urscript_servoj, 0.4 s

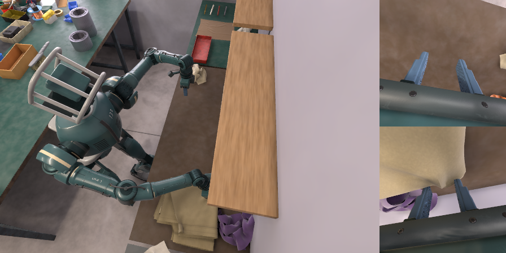R joints 83 -3 -96 41 -111 51 38, 697 32 844, 55 15 -82, -26 96 0, 40. L joints 136 96 -112 115 96 -113 36, 311 457 1002, 1 0 -100, -26 97 0, 50. Torso joints 328. Base. Camera 681 -281 1929, -23 48 -85, 90 43 0
servoj([1.4430, -0.0544, -1.6709, 0.7097, -1.9457, 0.8965, 0.6562]) # right
rq_move(161) # right
servoj([2.3781, 1.6681, -1.9592, 2.0078, 1.6820, -1.9738, 0.6357]) # left
rq_move(138) # left
set_torso([0.328])
set_base([0.000, 0.000, 0.0000])

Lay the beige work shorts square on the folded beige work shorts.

servoj([1.5319, 0.0792, -1.6717, 0.9871, -1.9710, 0.9972, 0.7972]) # right
rq_move(115) # right
set_base([0.000, 0.000, 0.0002])
